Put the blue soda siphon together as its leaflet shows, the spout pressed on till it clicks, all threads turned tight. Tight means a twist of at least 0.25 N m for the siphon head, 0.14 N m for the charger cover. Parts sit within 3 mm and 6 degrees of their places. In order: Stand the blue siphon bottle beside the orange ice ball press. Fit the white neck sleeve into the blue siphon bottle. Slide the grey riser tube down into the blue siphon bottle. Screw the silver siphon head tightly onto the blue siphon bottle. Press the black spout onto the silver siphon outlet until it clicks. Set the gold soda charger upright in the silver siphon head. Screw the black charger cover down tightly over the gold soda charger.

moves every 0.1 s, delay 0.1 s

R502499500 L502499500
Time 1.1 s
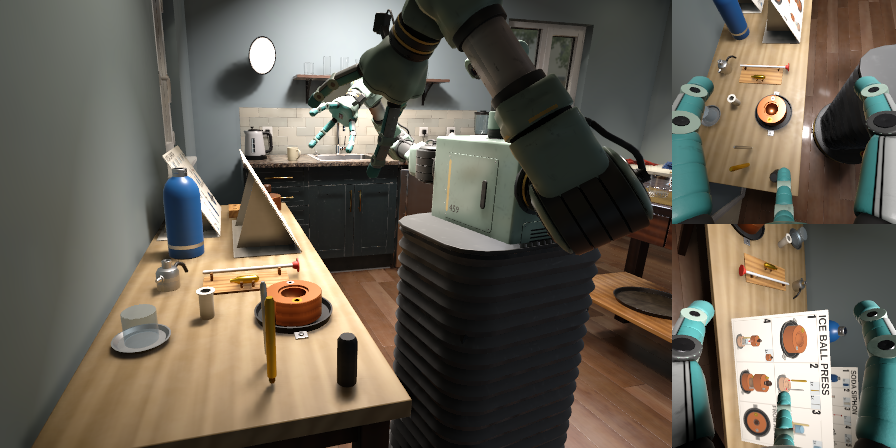C515 R486514549449562440414457529142t500418647i571541647m429541647e549525624 L505503411467568566571472565142t500582647i571459647m429459647e562520354

R501497500 L502497500
R501492500e498493500 L502492500e500494500
R501484499e498485500 L501485499e500486500
R502476499e498477500 L501476499e500478500
R502470499e497473499 L502471499e500472500
R502468500e494473499 L502468500e499470501
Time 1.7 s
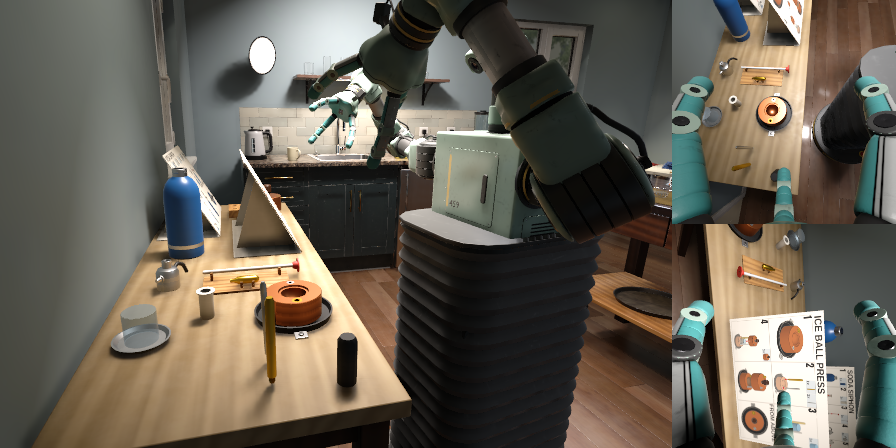C515 R485510549449562440414458529142t500418647i571541647m429541647e549520624 L505499411467568566571472564142t500582647i571459647m429459647e562515354

R501469500e495472499 L502469500e499471501
R501471500e497474499 L501471500e498473500
R501471499e498472500 L501472499e499474500
R502471499e498472500 L502472499e499473500
R502471499e499472500 L502471499e500473500
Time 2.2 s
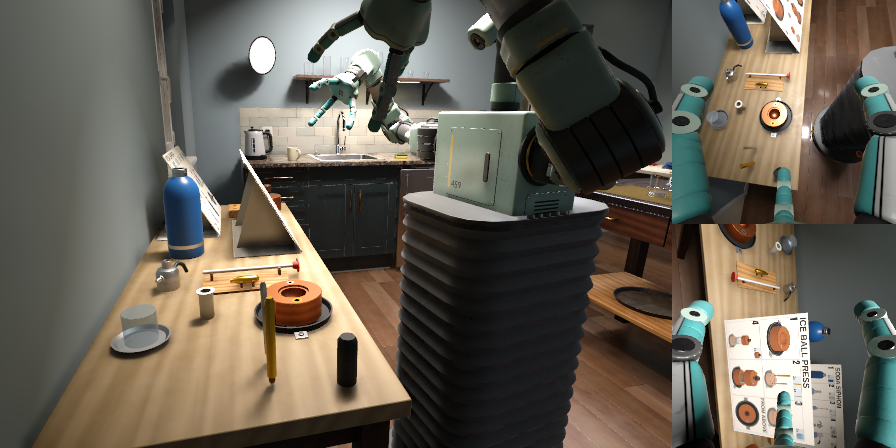C515 R485496549449562440414458529142t500418647i571541647m429541647e548508623 L505486411467568566571472565142t500582647i571459647m429459647e561502355

R502472500e499473500 L502472500e500473500
R502472500e499473500 L502472500e500473500
R502471500e499472500 L502472500e500473500
R501474499e500472500 L502474500e500475500
R501479499e504475501 L501480499e500480499
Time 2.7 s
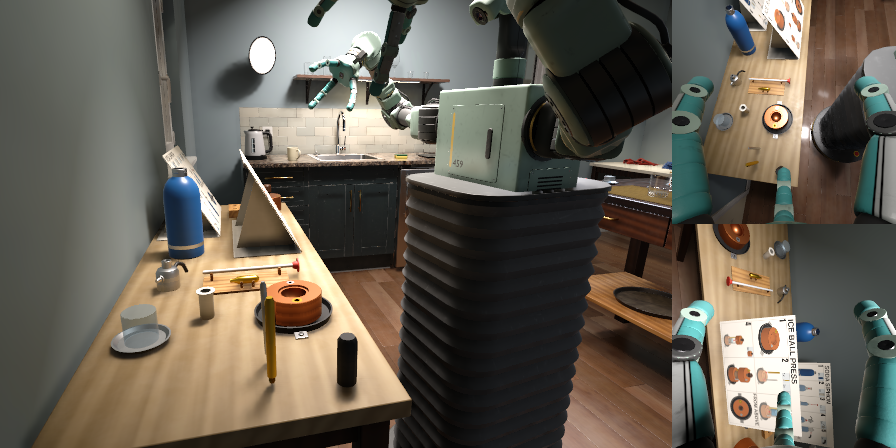C515 R486484549449562440414458529142t500418647i571541647m429541647e548496623 L505473411467568566571472565142t500582647i571459647m429459647e562490354

R502487500e505483501 L501488499
R502494500e502492500
hold
hold
hold
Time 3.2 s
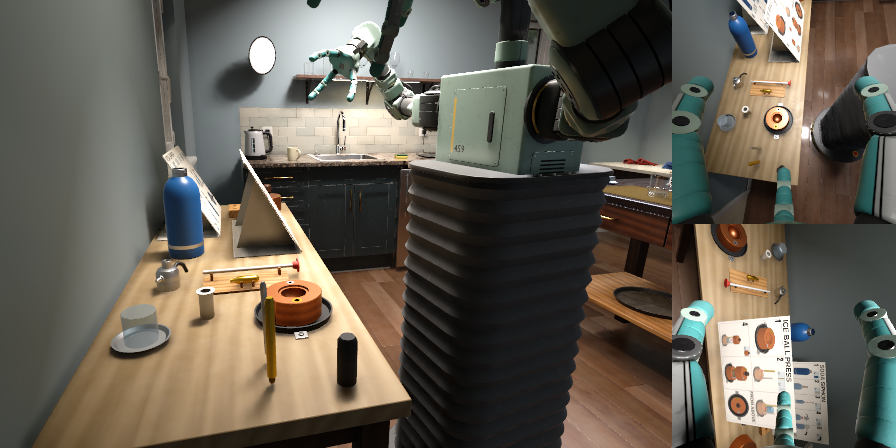C515 R486479549449562440414458529142t500418647i571541647m429541647e550489624 L505468411467568566571472565142t500582647i571459647m429459647e562485354

hold
hold
L503498500 B504497506
B513491520
B525482540
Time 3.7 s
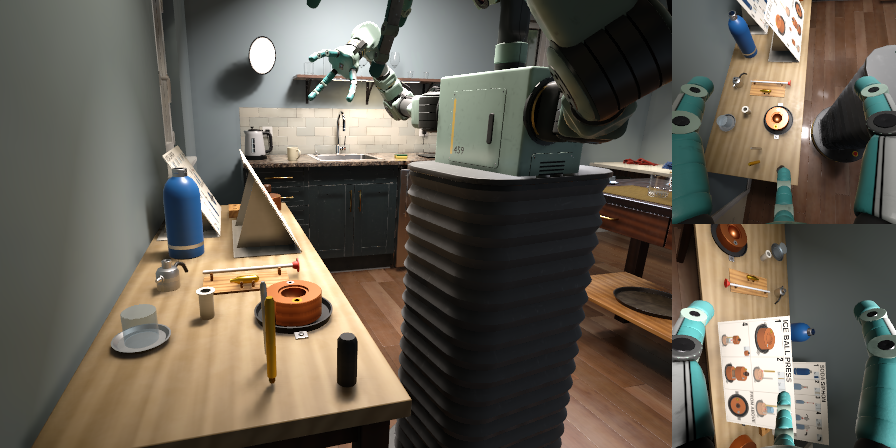C515 R485479549450562440414458528142t500418647i571541647m429541647e549490624 L505468411467568566571472565142t500582647i571459647m429459647e562485354

B535476555
B541472563
R493501501 B541472562
B535476554
B523484537
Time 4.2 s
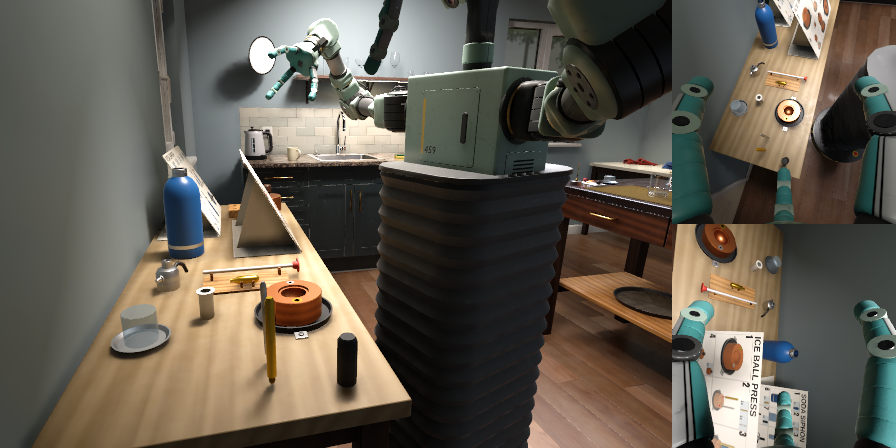C515 R455480532461562432410458513142t500418647i571541647m429541647e505489617 L499468400456568559558472576142t500582647i571459647m429459647e566485354

B510493517
hold
hold
hold
hold
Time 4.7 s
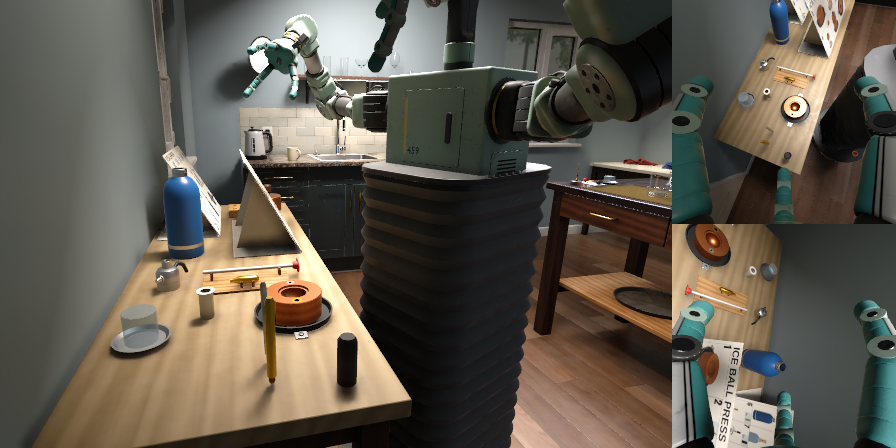C515 R448478524465562429410457507142t500418647i571541647m429541647e491490612 L501468395451567556553472580142t500582647i571459647m429459647e569485354

hold
hold
hold
hold
hold
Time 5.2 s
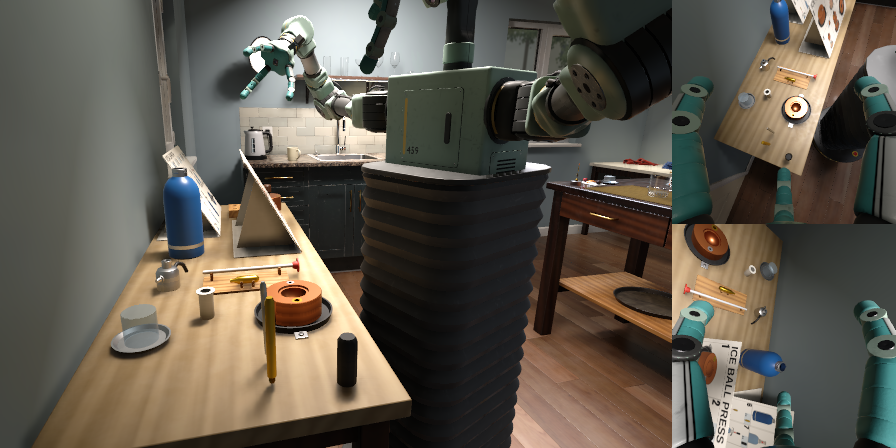C515 R445479524466562429409458507142t500418647i571541647m429541647e490489612 L498468395452568556553472580142t500582647i571459647m429459647e568485354

hold
hold
R496502499t500505500i496498500m504498500
R494503500t500512500i490494500m510494500
R496502500t500511500i490494500m510494500 L502499500
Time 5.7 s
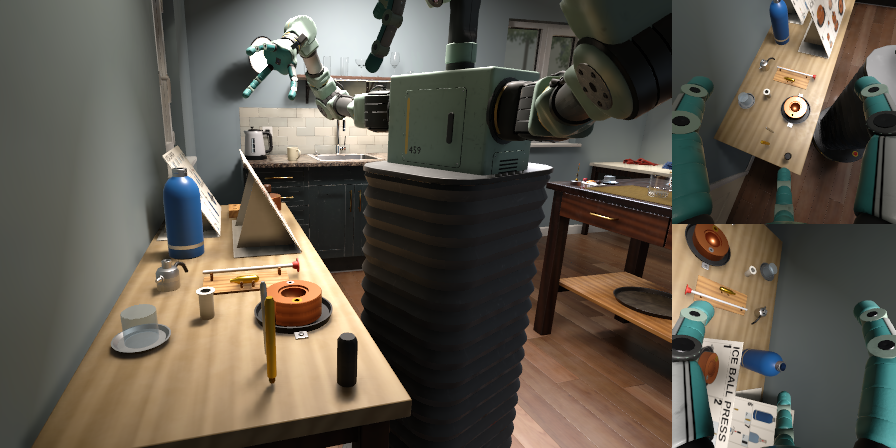C515 R446479524466562429410458507142t500419647i570540647m430540647e490489612 L499468395452568556553472580142t500582647i571459647m429459647e568485354

R500500501t500509499i491495499m509495499
Rt500506500i491495500m509495500
Rt500505500i490494500m510494500
Rt500506500i490494500m510494500
Rt500507500i490494500m510494500
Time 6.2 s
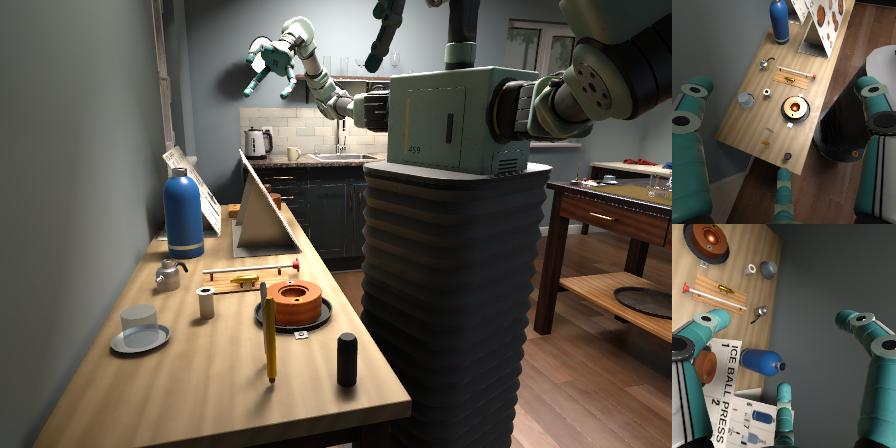C515 R445480524466562429410458507110t500434647i554531647m446531647e490490612 L499468395452568556553472580142t500582647i571459647m429459647e568485354

Rt500508500i490494500m510494500
R502498499t500508500i490494500m510494500
R503497499t500508500i490494500m510494500
Rt500508500i490494500m510494500
Rt500509500i495498500m505498500
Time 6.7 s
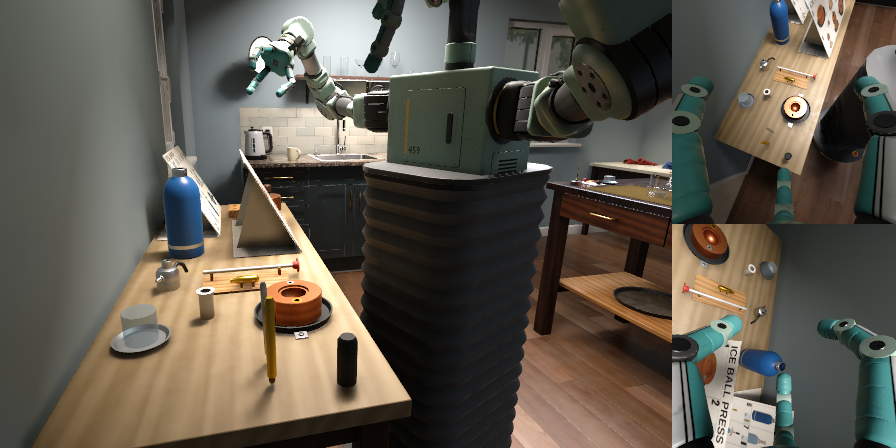C515 R445480524466562429410458507079t500446647i539522647m461522647e490490612 L499468395452568556553472580142t500582647i571459647m429459647e568485354

Rt500511500i496498500m504498500
Rt500512500
Rt500503499i493496498m507496498
Rt500503500i499499500m501499500
R500499501t500507499i493495498m507495498
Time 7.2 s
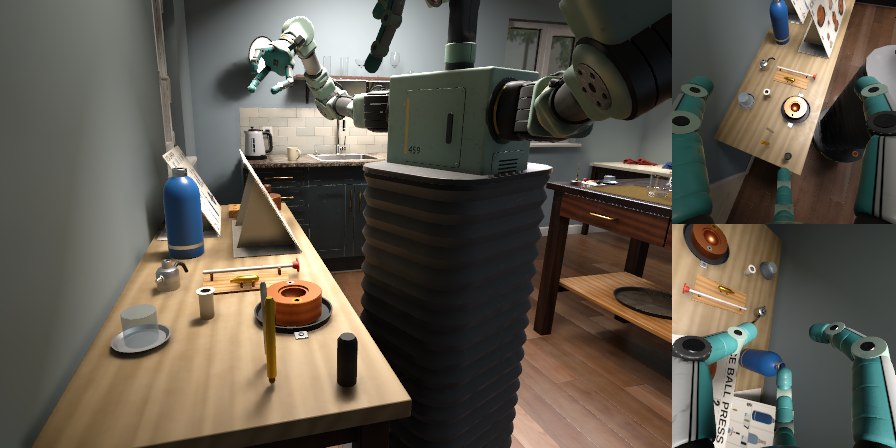C515 R445480524466562429410458507058t500461647i531518647m469518647e490489612 L499468395452568556553472580142t500582647i571459647m429459647e568485354

R496501501500501498500t500517496i483490494m517490494e494502498
R489505501500502496500t500502500i499500500m501500500e487503494
R482509500501503493500t500495501i507505502m493505502e479506491
R474514500502503490500e475506489
R468519499504504487500t500497501e468505484
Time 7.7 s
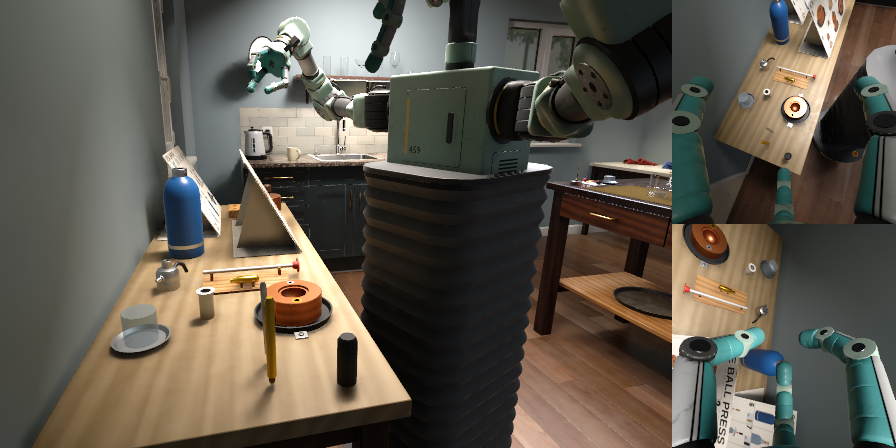C515 R442481524467563430408462508044t500467646i525515645m475515645e487491611 L499468395452568556553472580142t500582647i571459647m429459647e568485354

R464524497505505485500e464505481
R462528494508506484500e460503476
R461531492510507483500i501500500m499500500e458500473
R461533490513508482500
R463533490515509482500e458495464
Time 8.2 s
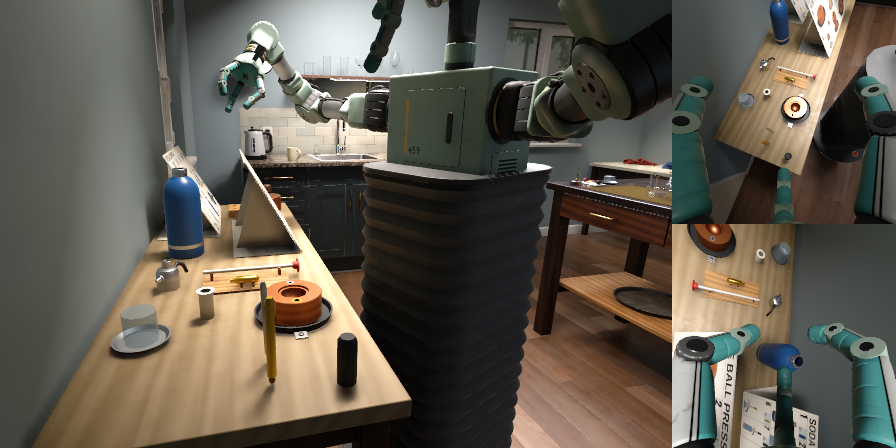C515 R426493523478576438402483513055t500464647i530518646m470518646e472492602 L499468395452568556553472580142t500582647i571459647m429459647e568485354

R466531490518510483500e460490462 Le500500501
R469527492520511485500e464485462
R472522494521513487500e467478460
R474517497522514488500e470476460
R479512500521514491500e477475464
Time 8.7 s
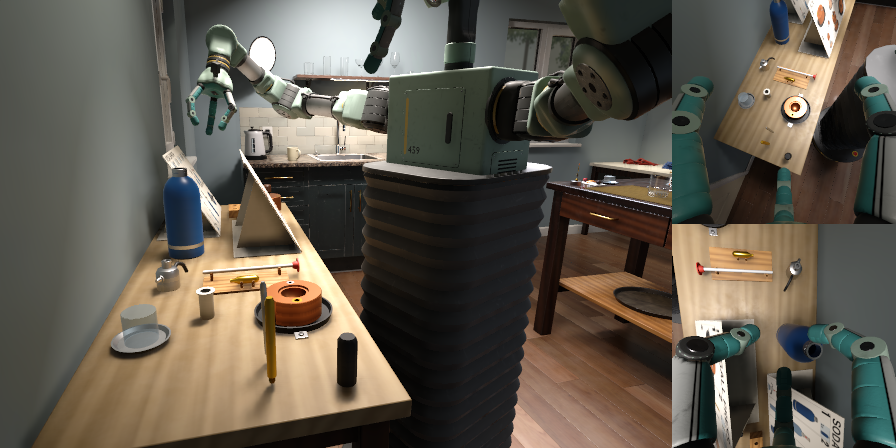C515 R410508520493593463403503526056t500464647i531518646m469518646e456488587 L499468395452568556553472580142t500582647i571459647m429459647e568485354

R483506502520514493500
R486501504518513495500
R489497505515512497500
R492496505512509498500
R495496504509507499500
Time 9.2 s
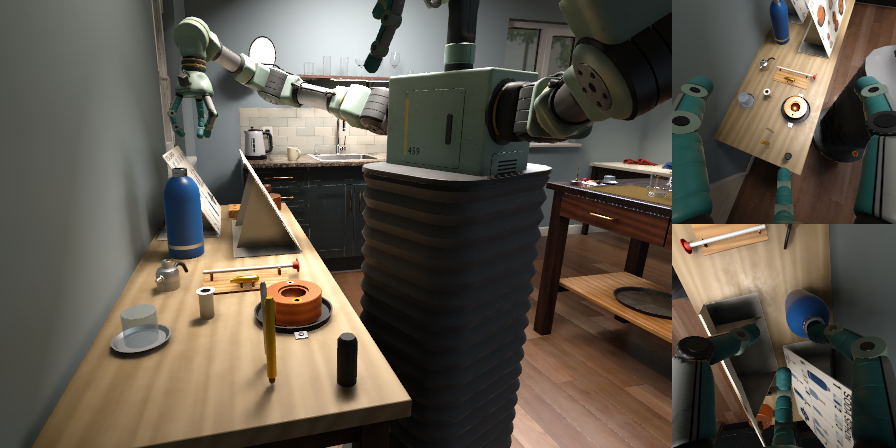C515 R402511521500600492411503546056t500464647i531518646m469518646e448478573 L499468395452568556553472580142t500582647i571459647m429459647e568485354

R498497503
R500497501502502500500
hold
R502498500
hold
hold
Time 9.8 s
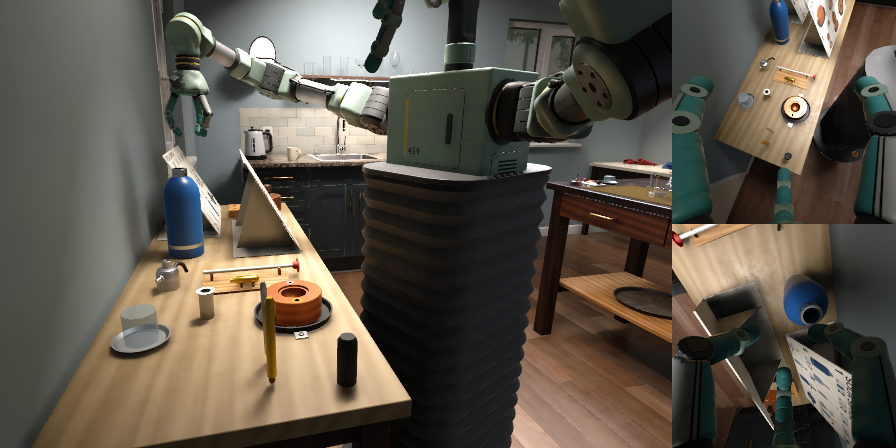C515 R400510523500600500415500552056t500464647i531518646m469518646e447475570 L499468395452568556553472580142t500582647i571459647m429459647e568485354

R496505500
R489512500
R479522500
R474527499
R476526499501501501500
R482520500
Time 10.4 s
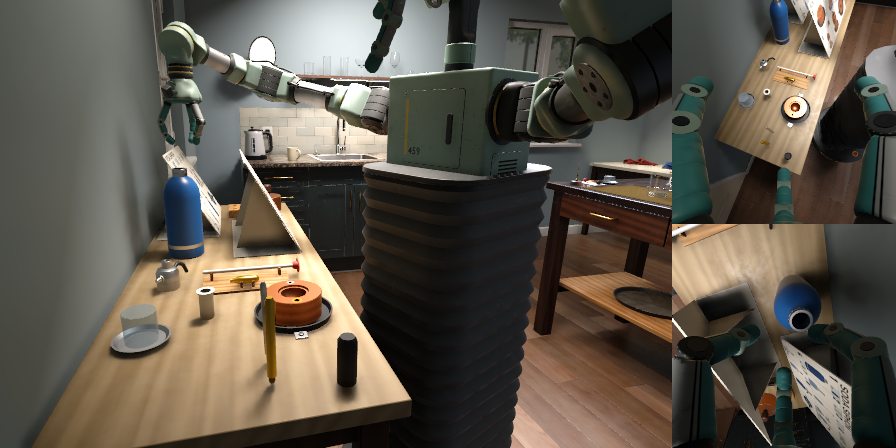C515 R394517522501600500415501552056t500464647i531518646m469518646e445478567 L499468395452568556553472580142t500582647i571459647m429459647e568485354

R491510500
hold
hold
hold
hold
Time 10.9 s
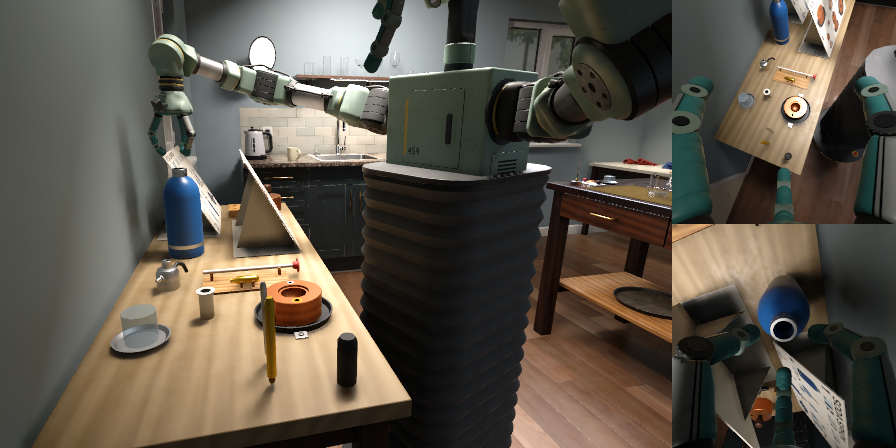C515 R388523522500600501415500553056t500464647i531518646m469518646e443480565 L499468395452568556553472580142t500582647i571459647m429459647e568485354

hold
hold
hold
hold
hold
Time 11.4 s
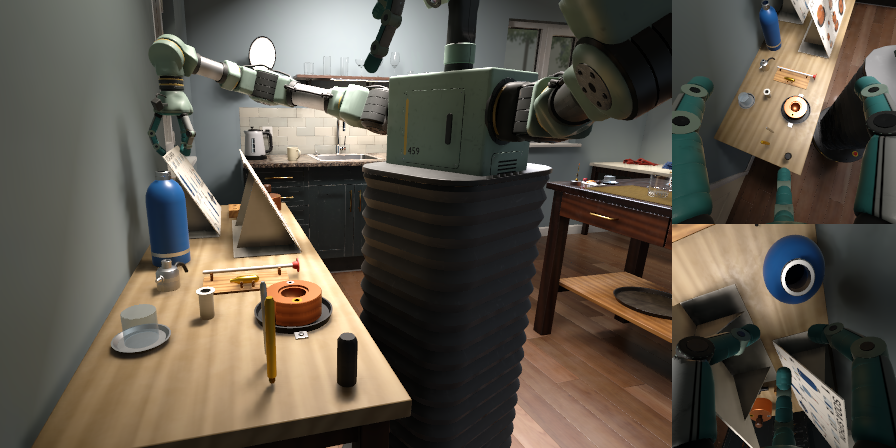C515 R388523522500600501415499553056t500464647i531518646m469518646e443480565 L499468395452568556553472580142t500582647i571459647m429459647e568485354

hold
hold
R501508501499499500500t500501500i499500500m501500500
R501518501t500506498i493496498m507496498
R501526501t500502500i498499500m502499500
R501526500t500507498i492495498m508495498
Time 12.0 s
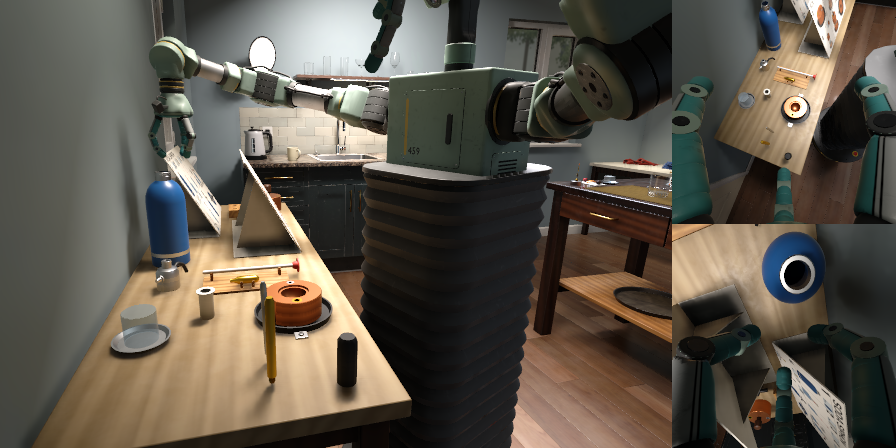C515 R388526523500600500415500552052t500466646i529517646m471517646e443482565 L499468395452568556553472580142t500582647i571459647m429459647e568485354

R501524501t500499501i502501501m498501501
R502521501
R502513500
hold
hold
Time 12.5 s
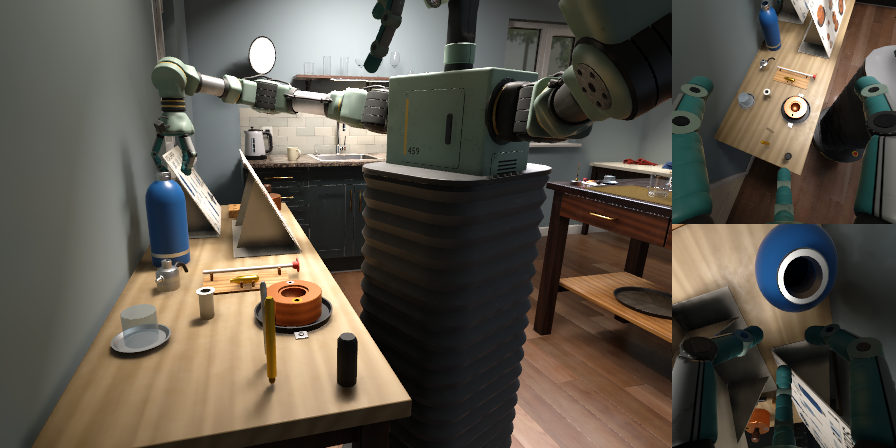C515 R388536523500600500415500552049t500467647i528516646m472516646e443487567 L499468395452568556553472580142t500582647i571459647m429459647e568485354

hold
R502498500
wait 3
R502498500
hold
hold
R502486500t500497500i502501500m498501500
R502474499500499500500
R499464489500492500500
